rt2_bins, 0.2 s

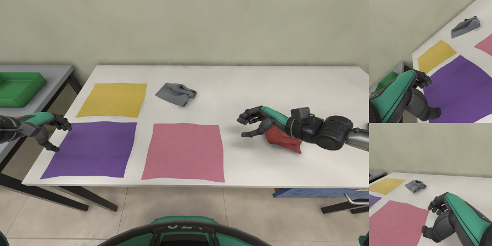R 413 -200 938, 5 65 -76, 100 -2 5, 43, tips 15 19 124, 21 76 126, 4 77 125, -12 77 122, -27 80 109. L 369 400 938, 1 0 -100, -100 -2 -1, 64, tips 15 -9 125, 21 -88 126, 4 -88 125, -12 -89 122, -28 -95 107. Base. Head 0 49. Camera 104 0 1359, 61 0 -79, 0 -100 0

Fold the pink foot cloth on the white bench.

0 119 133 128 119 122 146 154 128 128 128 128 128 128 128 128 128 128 128 128 128 128 128 125 111 127 127 128 109 131 128 126 128 128 134 128 128 131 128 128 134 128 128 134 129 128 128 128 128 128
